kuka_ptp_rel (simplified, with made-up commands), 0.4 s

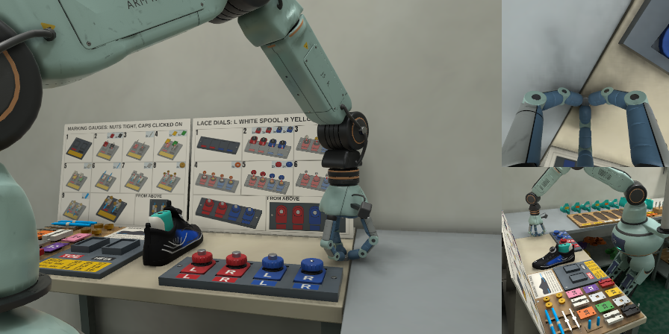R joints 27 50 79 5 44 -118, 508 -276 3, 0 0 -100, 4 100 0, 10, tips 0 -13 132, 12 7 132, -11 6 132. Torso joints 261. Base. Camera -264 -337 265, 95 31 -10, 30 -95 -4

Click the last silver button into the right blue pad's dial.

PTP_REL {A1 0.05, A2 -0.60, A3 0.18, A4 -0.03, A5 0.41, A6 0.00}
GRIP(0.0)
SET_thumb({thumb_x 0.0, thumb_y 0.1, thumb_z 0.1})
SET_index({index_x -0.1, index_y -0.3, index_z -0.6})
SET_middle({middle_x 0.4, middle_y -0.6, middle_z 0.7})
